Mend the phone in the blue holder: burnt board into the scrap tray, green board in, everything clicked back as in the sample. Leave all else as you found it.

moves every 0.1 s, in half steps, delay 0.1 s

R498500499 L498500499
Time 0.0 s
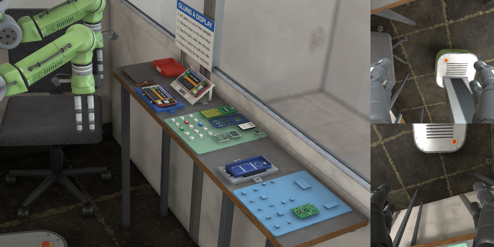C529 R441711627500600500477500597126t518426647i518574647m482574647r482426647e385663576 L434711715500600500523500403126t518574647i518426647m482426647r482574647e368665678

hold
Re500498500 Le504512502
hold
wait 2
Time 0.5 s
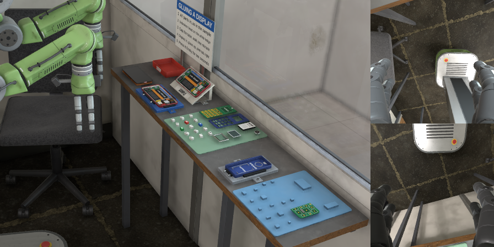C529 R441711627500600500477500597126t518426647i518574647m482574647r482426647e385663576 L434711715500600500523500403126t518574647i518426647m482426647r482574647e369667678

hold
B503502502
B510508509
B521517517
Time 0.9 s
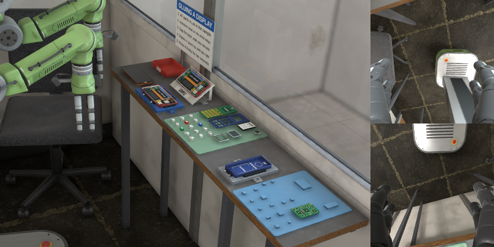C529 R441711628500600500476500597126t518426647i518574647m482574647r482426647e385663577 L434710716500600500523500403126t518574647i518426647m482426647r482574647e369667679

B531525525
B538531531
B543536536
B547540539
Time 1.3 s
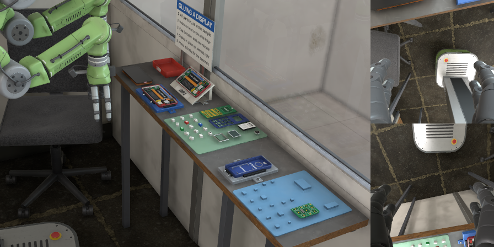C529 R452711649500600500469500595126t518426647i518574647m482574647r482426647e398663591 L437711736500600500531500405126t518574647i518426647m482426647r482574647e375667692

B549541540
B547539540
B543536537
B538531532
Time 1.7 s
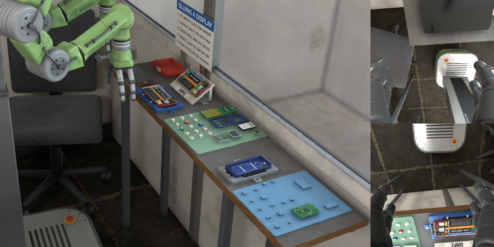C529 R464711682500600500457500591126t518426647i518574647m482574647r482426647e418663617 L439711767500600500542500409126t518574647i518426647m482426647r482574647e382667715

B530525525
B521518518
L497494492 B512509510
L497494492
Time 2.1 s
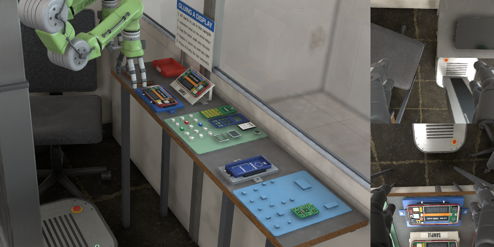C529 R469711702500600499451500587126t518426647i518574647m482574647r482426647e428663636 L438711785500600500549500413126t518574647i518426647m482426647r482574647e385667730

hold
hold
hold
hold
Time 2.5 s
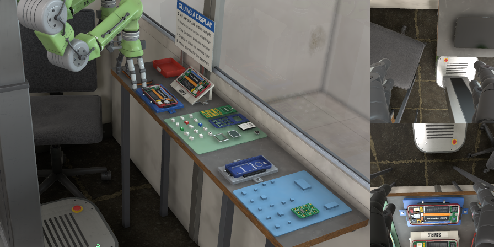C529 R469711700500600500451500587126t518426647i518574647m482574647r482426647e429663637 L438710783500600500549500413126t518574647i518426647m482426647r482574647e386667731

hold
hold
hold
R498498496
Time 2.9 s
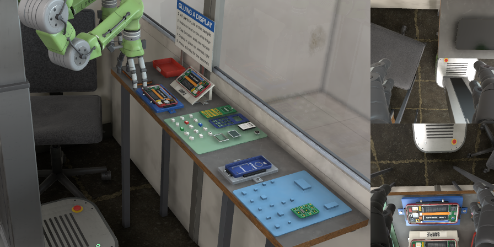C529 R469711702500600500451500587126t518426647i518574647m482574647r482426647e429663637 L439711785500600500549500413126t518574647i518426647m482426647r482574647e386667731

hold
E491500
E468500
E437500
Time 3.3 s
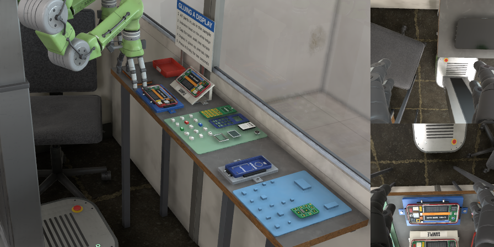C529 R469711701500600500451500587126t518426647i518574647m482574647r482426647e430663637 L438711784500600500549500413126t518574647i518426647m482426647r482574647e386667731

E412500
R498500499 E404500
E418500
E448500
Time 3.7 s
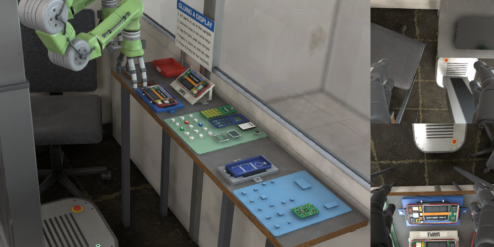C529 R469711701500600500451500587126t518426647i518574647m482574647r482426647e429663637 L438711785500600500549500413126t518574647i518426647m482426647r482574647e386667731

hold
hold
hold
hold
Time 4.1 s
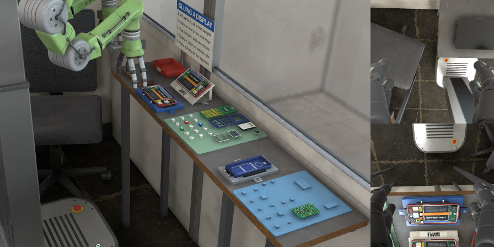C529 R469711701500600500451500587126t518426647i518574647m482574647r482426647e429663637 L438711785500600500549500413126t518574647i518426647m482426647r482574647e386667731

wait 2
R517498496t500503500i500497500m500497500r500503500 L492488506500496500500
R536498495t500509500i500491500m500491500r500509500 L484478513500492500500
R553494495t500512500i500488500m500488500r500512500 L477476519500490500500
R566490494t500510500i500489500m500489500r500511500 L474478520500488500500
